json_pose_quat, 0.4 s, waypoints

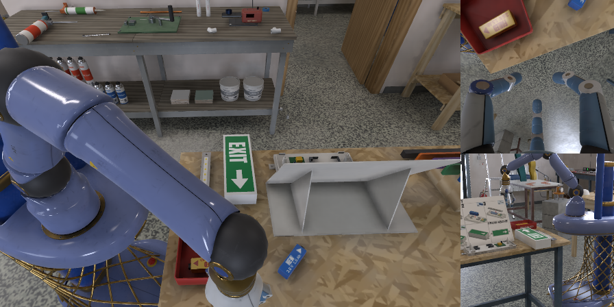R 551 -96 151, -1 0 -100, 86 -51 -1, 58, tips 0 -37 146, 32 19 147, -32 18 146. Base. Camera 591 -226 691, -23 67 -71, 95 32 -1
{"arm": {"position": [0.551, -0.096, 0.151], "rotation": [0.001, -0.868, -0.497, 0.005], "gripper": 0.058, "thumb": [0.000, -0.037, 0.146], "index": [0.032, 0.019, 0.147], "middle": [-0.032, 0.018, 0.146]}, "base": [0.000, 0.000, 0.000]}

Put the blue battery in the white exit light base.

{"arm": {"position": [0.630, 0.018, 0.112], "rotation": [0.000, -0.854, -0.520, 0.006], "index": [0.032, 0.018, 0.147], "middle": [-0.032, 0.018, 0.147]}}
